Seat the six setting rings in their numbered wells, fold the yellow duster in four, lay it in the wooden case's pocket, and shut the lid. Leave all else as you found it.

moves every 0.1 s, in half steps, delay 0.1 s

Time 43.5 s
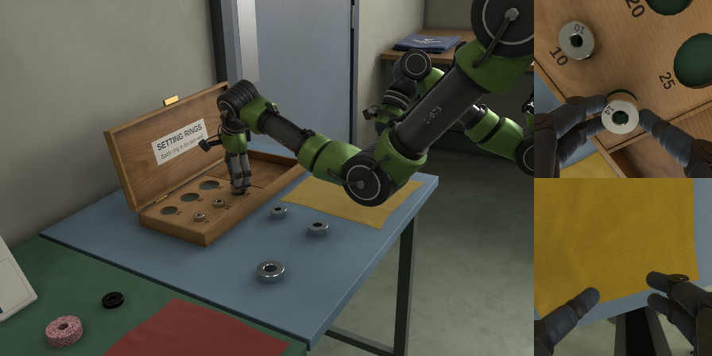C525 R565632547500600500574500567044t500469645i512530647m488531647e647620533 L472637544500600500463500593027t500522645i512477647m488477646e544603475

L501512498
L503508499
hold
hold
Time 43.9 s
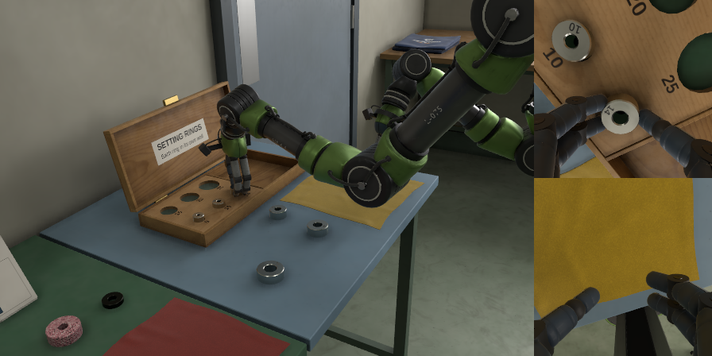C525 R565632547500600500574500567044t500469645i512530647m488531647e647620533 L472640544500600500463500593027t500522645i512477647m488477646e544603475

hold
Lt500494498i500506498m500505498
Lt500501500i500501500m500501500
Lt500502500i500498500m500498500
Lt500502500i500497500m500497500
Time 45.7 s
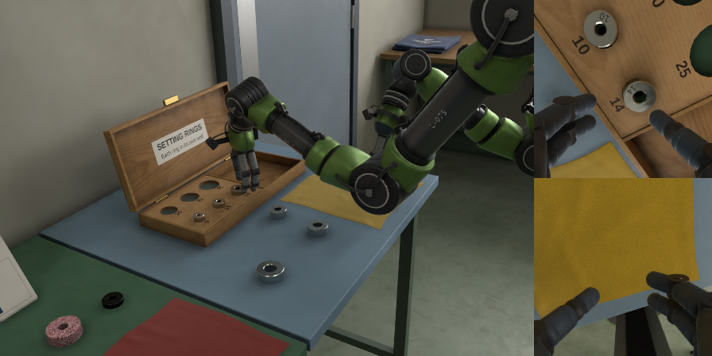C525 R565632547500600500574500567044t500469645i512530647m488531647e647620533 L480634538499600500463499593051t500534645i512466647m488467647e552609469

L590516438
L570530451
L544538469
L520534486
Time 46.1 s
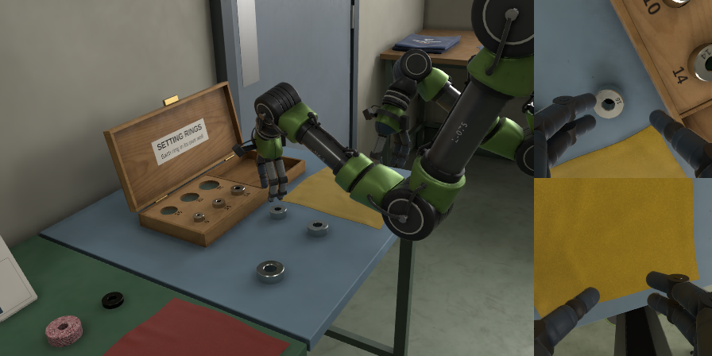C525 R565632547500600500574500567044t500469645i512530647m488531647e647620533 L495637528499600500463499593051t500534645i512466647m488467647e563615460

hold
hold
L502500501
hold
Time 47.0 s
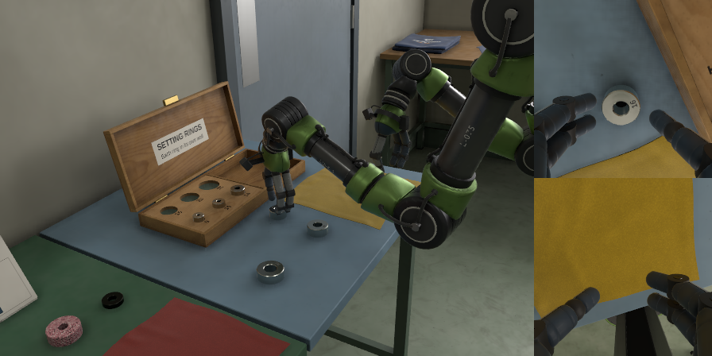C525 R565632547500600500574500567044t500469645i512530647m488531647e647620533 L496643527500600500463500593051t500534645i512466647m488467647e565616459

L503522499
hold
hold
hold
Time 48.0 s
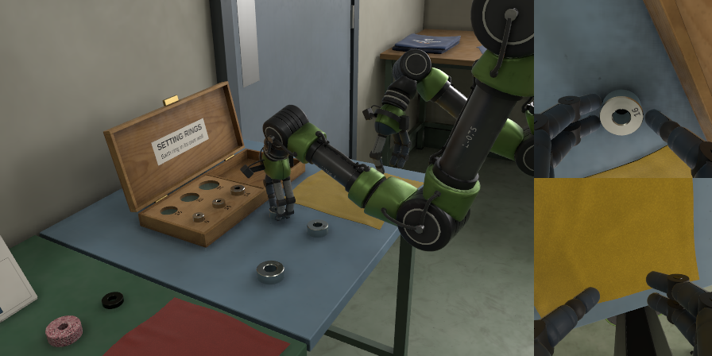C525 R565632547500600500574500567044t500469645i512530647m488531647e647620533 L496647527500600500463500593039t500528645i512472647m488473647e566617458

Lt500496500i500505500m500505500
Lt500498499i500503499m500502499
Lt500493498i500506498m500506498
Lt500488496i500509497m500509497
L501496498t500487496i500510497m500509497
L501480498t500487496m500510497
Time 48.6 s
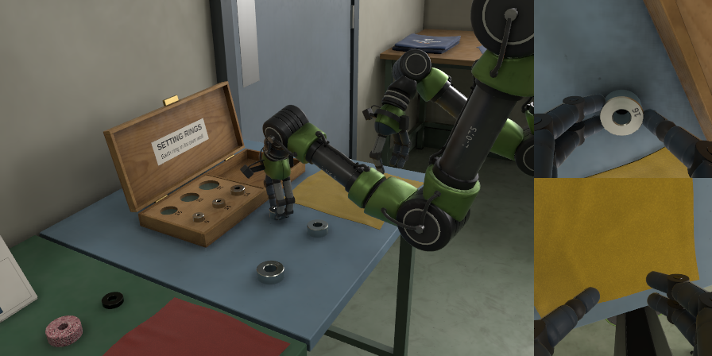C525 R565632547500600500574500567044t500469645i512530647m488531647e647620533 L496647527500600500463500593033t500526645i512475646m488475646e566617458

L501458498m500510498
L494434500
L483424500
L448434497
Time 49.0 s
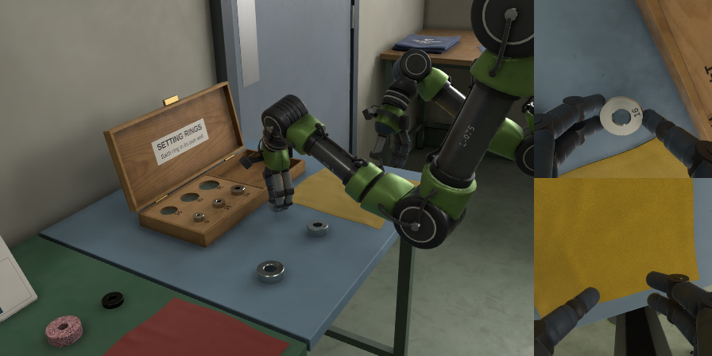C525 R565632547500600500574500567044t500469645i512530647m488531647e647620533 L495638527500600500463500593033t500525645i512475646m488475647e563615460

L412456495
L381476494
L370490494
L366494492
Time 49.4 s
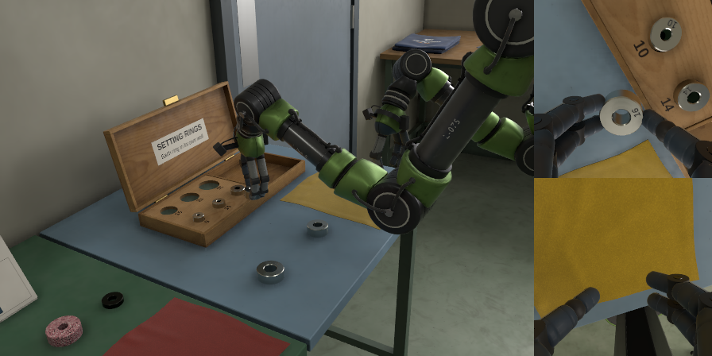C525 R565632547500600500574500567044t500469645i512530647m488531647e647620533 L480632527500600500463500593033t500525645i512475646m488475647e554611464

L366496492
L366496492
L368496493
L371498492
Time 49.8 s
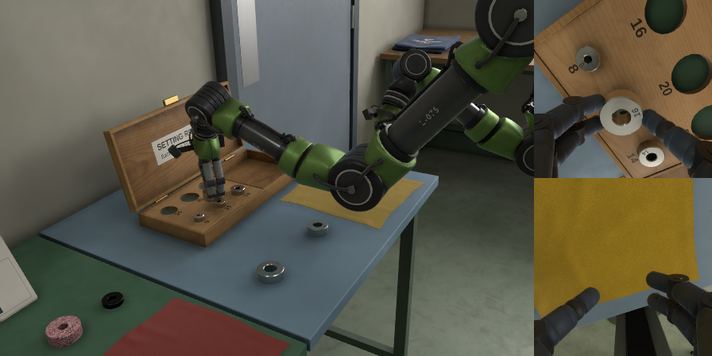C525 R565632547500600500574500567044t500469645i512530647m488531647e647620533 L452632526501600500463501593033t500525645i512475646m488475647e533598470

L379500493
L406508495
L435514497
L468514499
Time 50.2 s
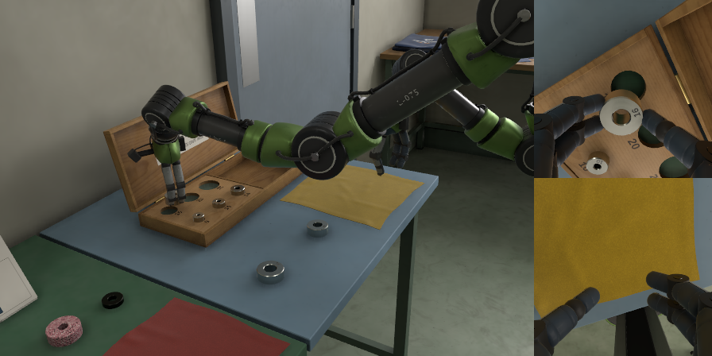C525 R565632547500600500574500567044t500469645i512530647m488531647e647620533 L434634525501600500463501593033t500525645i512475646m488475647e519583472

hold
hold
hold
hold
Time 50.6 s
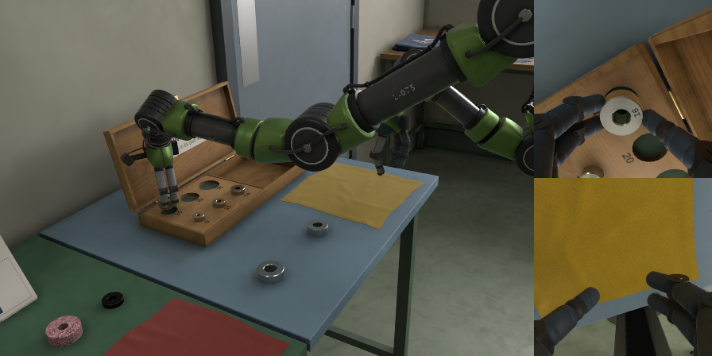C525 R565632547500600500574500567044t500469645i512530647m488531647e648620533 L432635525500600500463500593033t500525645i512475646m488475647e518582472

hold
L504496501
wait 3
L503502499
L504510500
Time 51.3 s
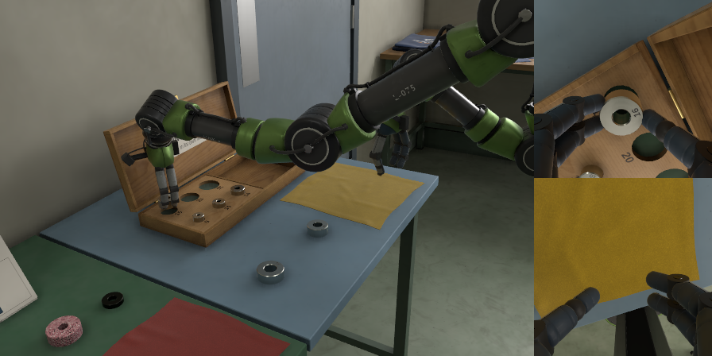C525 R565632547500600500574500567044t500469645i512530647m488531647e647620533 L432635525500600500463500593033t500525645i512475646m488475647e518582472

L504514500
L504514500
L503512499
L503510499
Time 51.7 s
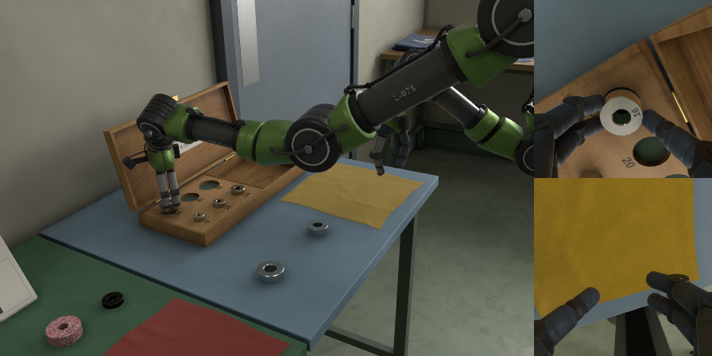C525 R565632547500600500574500567044t500469645i512530647m488531647e647620533 L432638525500600500463500593033t500525645i512475646m488475647e518582472

L503506499
hold
hold
hold
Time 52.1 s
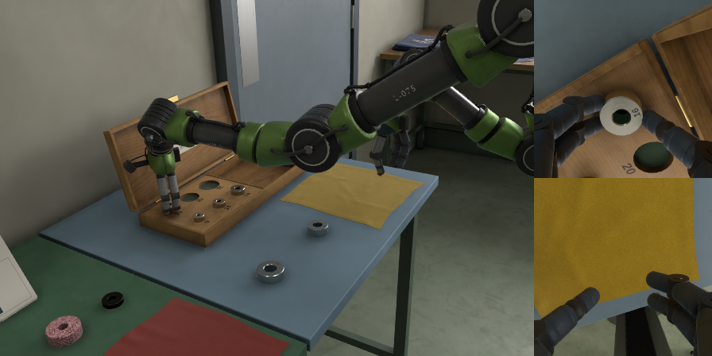C525 R565632547500600500574500567044t500469645i512530647m488531647e647620533 L432639525500600500463500593033t500525645i512475646m488475647e518582472

L502498501t500491498i500508498m500508498
Lt500497499i500503499m500503499
Lt500501500i500499500m500499500
Lt500502500i500498500m500498500
Lt500503500i500497500m500496500
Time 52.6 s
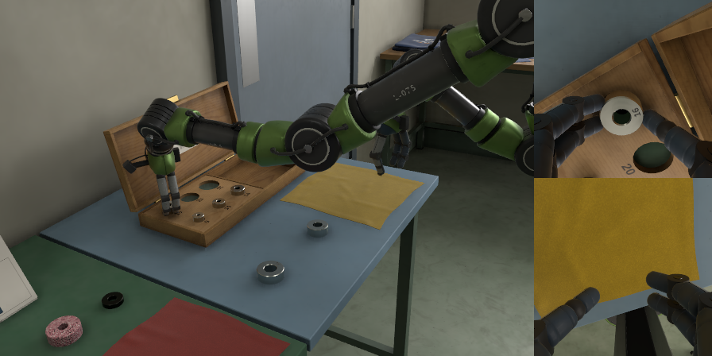C525 R565632547500600500574500567044t500469645i512530647m488531647e647620533 L432640525500600500463500593036t500527645i512474647m488474647e518582473

Lt500504500i500496500m500495500
Lt500509500i500491500m500489500
Lm500492500
Lm500494500
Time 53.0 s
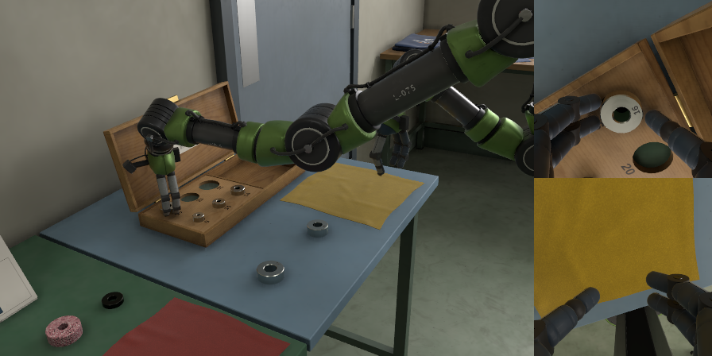C525 R565632547500600500574500567044t500469645i512530647m488531647e647620533 L432639525500600500463500593045t500531645i512470647m488469647e518582473

hold
L503494499t500501501
L507482498
L514468497
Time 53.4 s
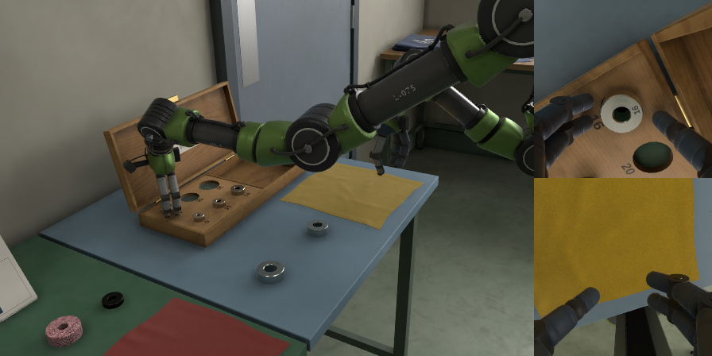C525 R565632547500600500574500567044t500469645i512530647m488531647e647620533 L432639525500600500463500593056t500537646i512464647m488464647e518582472

L544466491
L577472484
L607484478
L620492477
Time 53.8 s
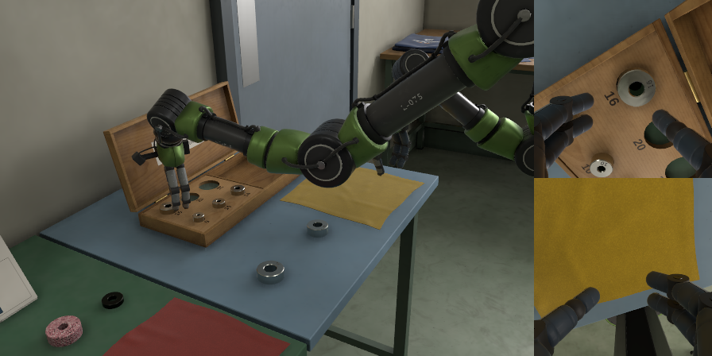C525 R565632547500600500574500567044t500469645i512530647m488531647e647620533 L443634523499600500463499593056t500537646i512464647m488464647e527593469

L625498474
L627500475
L627500475
L627500475
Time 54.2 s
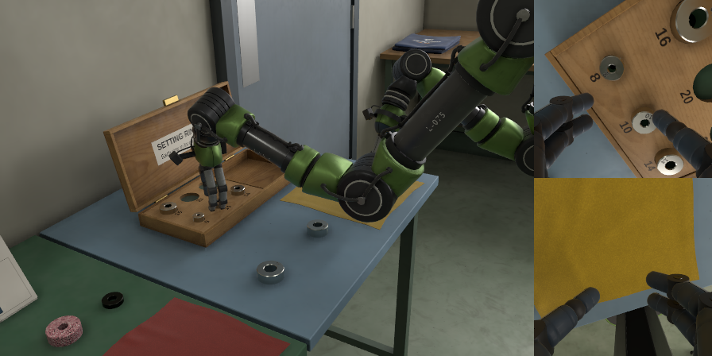C525 R565632547500600500574500567044t500469645i512530647m488531647e647620533 L462633519499600500463499593056t500537646i512464647m488464647e540604465

L625500474
L625500474
L627500475
L627500475
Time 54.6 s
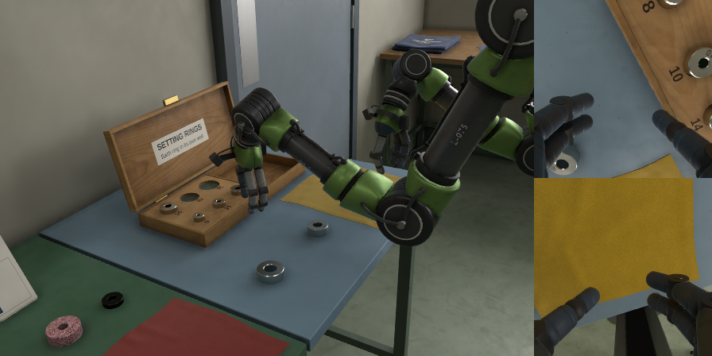C525 R565632547500600500574500567044t500469645i512530647m488531647e647620533 L484633514499600500463499593056t500537646i512464647m488464647e556614459

L627500475
L623502474
L616510475
L602522479
